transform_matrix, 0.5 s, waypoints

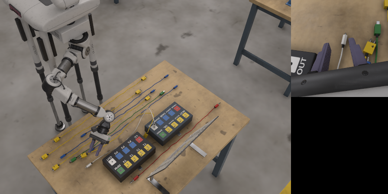R 753 -327 82, 26 -77 -58, -95 -32 0, 37. Base. Camera 1579 -740 1649, -45 45 -77, 69 72 1
matrix: 0.187 -0.947 0.262 0.753 -0.548 -0.322 -0.772 -0.327 0.816 0.001 -0.579 0.082; gripper: 0.037
base: 0.000 0.000 0.000

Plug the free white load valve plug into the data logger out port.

matrix: 0.175 -0.949 0.262 0.762 -0.549 -0.315 -0.774 -0.376 0.818 -0.009 -0.576 0.013
